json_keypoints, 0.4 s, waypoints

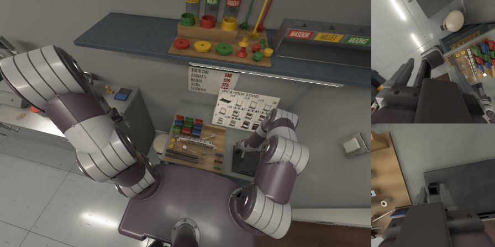R 447 -267 68, 26 -1 -97, -2 -100 0, 36. L 254 422 392, 0 1 -100, 76 -65 0, 94. Base. Camera 10 17 978, 52 13 -85, 24 -97 0
{"right": {"points": [415.2, -265.8, 183.5, 447.2, -239.3, 67.5, 445.9, -294.8, 67.8]}, "left": {"points": [253.4, 420.6, 511.9, 297.1, 384.5, 391.7, 210.5, 458.6, 392.0]}, "base": [0.0, 0.0, 0.000]}

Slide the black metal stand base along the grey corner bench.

{"right": {"points": [415.3, -265.4, 163.7, 447.6, -238.9, 47.8, 446.3, -294.5, 48.1]}, "left": {"points": [253.3, 420.4, 511.9, 297.1, 384.3, 391.8, 210.4, 458.3, 392.1]}}
